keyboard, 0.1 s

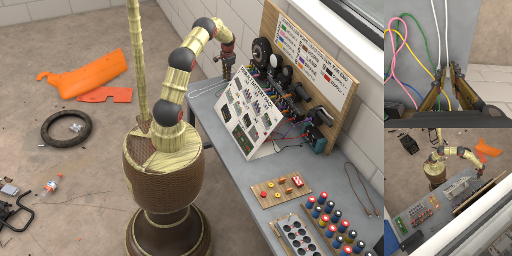R 232 1453 1828, 8 100 5, -47 0 88, 12. Base. Camera 1483, 1 72 69, 100 -1 0

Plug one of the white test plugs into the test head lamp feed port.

> r20 s3 x6
